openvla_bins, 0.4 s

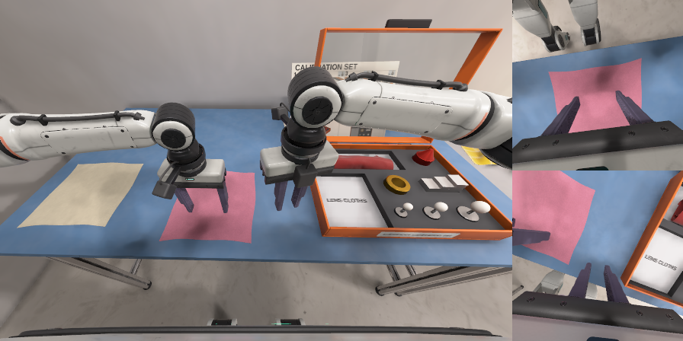R 75 78 416, 0 67 74, 98 -16 14, 31. L -134 101 474, 0 67 74, -100 -1 1, 87. Base. Head 0 48. Camera 471, 0 -67 -74

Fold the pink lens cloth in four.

81 141 130 127 142 144 63 129 96 146 128 128 128 133 128 128 128 128 128
